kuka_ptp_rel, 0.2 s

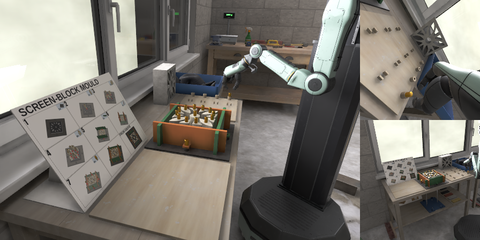R joints 90 -6 119 7 -71 -44, 101 -462 87, -30 -22 -93, 60 -80 0, 13, tips 19 34 149, 20 79 150, 8 53 90, -13 48 80. Torso joints 663. Base. Camera 1216 416 466, -59 -71 -40, -77 63 2

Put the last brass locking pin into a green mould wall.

PTP_REL {A1 -0.05, A2 -0.17, A3 -1.06, A4 0.02, A5 1.23, A6 -0.11}
GRIP(12.5)
